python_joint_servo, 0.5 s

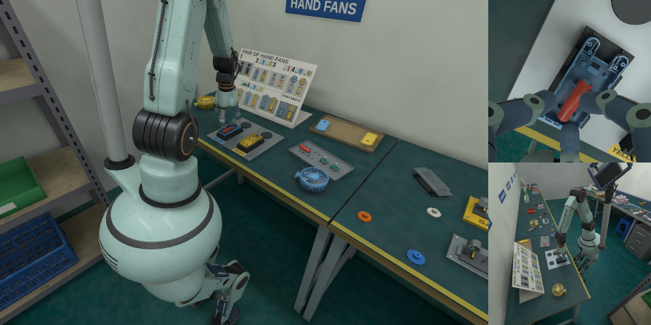R joints -27 15 125 -2 32 118, 325 188 65, -1 5 -100, 1 -100 -5, 26, tips 0 -22 146, 16 9 147, -20 12 147. Torso joints 258. Base. Camera -263 -483 572, 56 54 -63, 70 -72 0
arm.servo_j([-0.473, 0.263, 2.175, -0.043, 0.553, 2.064])
arm.gripper.move(0.026)
arm.move_thumb(0.000, -0.022, 0.146)
arm.move_index(0.016, 0.009, 0.147)
arm.move_middle(-0.020, 0.012, 0.147)
torso.move(0.258)
base.move(0.000, 0.000, 0.000)

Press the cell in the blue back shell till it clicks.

arm.servo_j([-0.502, 0.299, 2.169, -0.151, 0.544, 2.187])
arm.gripper.move(0.010)
arm.move_thumb(0.000, -0.014, 0.146)
arm.move_index(0.008, 0.005, 0.147)
arm.move_middle(-0.012, 0.007, 0.147)
